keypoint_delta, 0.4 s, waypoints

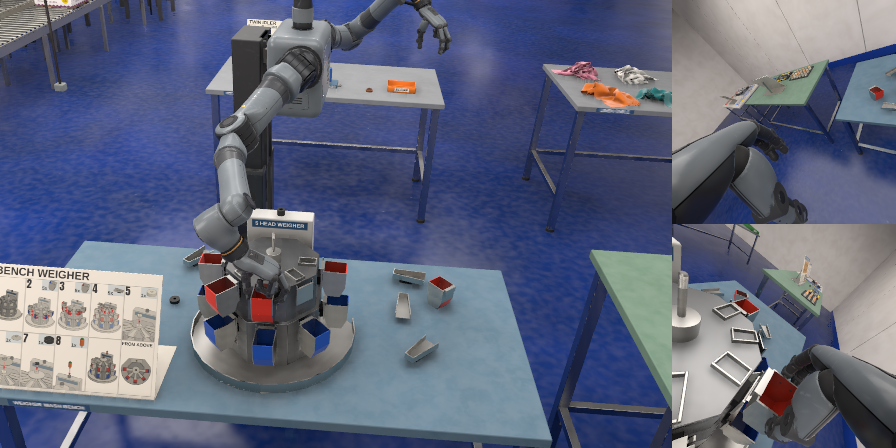R -126 883 1158, -1 100 2, 100 1 -4, 47, tips 17 14 124, 26 77 125, 6 77 124, -14 43 57. L 362 552 2191, 1 100 1, -81 0 59, 69, tips 17 -4 124, 27 -89 125, 6 -89 125, -13 -40 67. Base. Camera 1865, 2 51 86, 100 -5 0

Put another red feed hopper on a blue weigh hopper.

R500520506515500501485500503t500521496i500490498m500489498r500500500 L499500501497500502505500497t500500500i500500500m500500500r500500500 B500500500
